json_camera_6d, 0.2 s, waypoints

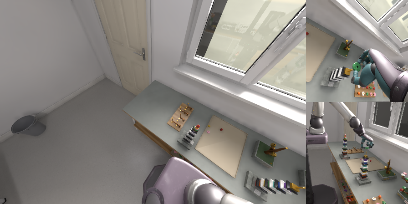R 722 393 465, 4 60 80, 78 -52 35, 15, tips 17 26 107, 18 67 108, 6 45 63, -10 42 56, -22 41 51. Base. Camera 933, 0 -60 -80
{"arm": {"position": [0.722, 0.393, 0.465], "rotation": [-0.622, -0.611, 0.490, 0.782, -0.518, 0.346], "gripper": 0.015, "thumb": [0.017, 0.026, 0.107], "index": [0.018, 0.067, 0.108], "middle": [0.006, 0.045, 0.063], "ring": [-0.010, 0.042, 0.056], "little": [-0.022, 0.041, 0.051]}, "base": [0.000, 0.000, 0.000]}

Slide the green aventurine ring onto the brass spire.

{"arm": {"position": [0.721, 0.405, 0.476], "rotation": [-0.622, -0.611, 0.490, 0.782, -0.518, 0.346], "gripper": 0.000, "thumb": [0.017, 0.029, 0.105], "index": [0.018, 0.061, 0.106], "middle": [0.006, 0.045, 0.063], "ring": [-0.010, 0.042, 0.056], "little": [-0.021, 0.040, 0.052]}, "base": [0.000, 0.000, 0.000]}
